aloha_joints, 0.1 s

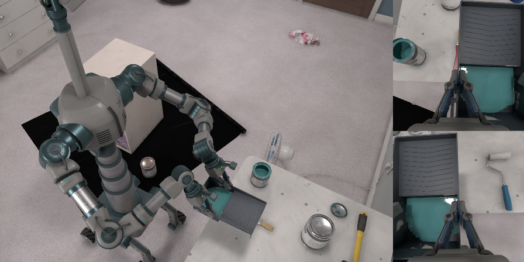R joints 63 21 -66 101 -148 93 66, 577 -41 184, 56 0 -83, -1 -100 -1, 2. L joints 55 26 -55 105 -150 93 55, 581 106 179, 56 -2 -83, -1 -100 1, 2. Torso joints 355. Base. Camera 816 -563 1399, -32 55 -77, 87 49 -1
[0.953, 0.452, -0.961, 1.835, -2.622, 1.626, 0.968, 0.03, 1.099, 0.364, -1.155, 1.771, -2.578, 1.618, 1.159, 0.02, 0.355, 0.000, 0.000, 0.000]

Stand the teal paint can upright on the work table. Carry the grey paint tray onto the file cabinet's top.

[0.957, 0.453, -0.963, 1.831, -2.623, 1.629, 0.963, 0.00, 1.100, 0.368, -1.157, 1.769, -2.578, 1.620, 1.152, 0.01, 0.355, -0.045, -0.039, 0.100]
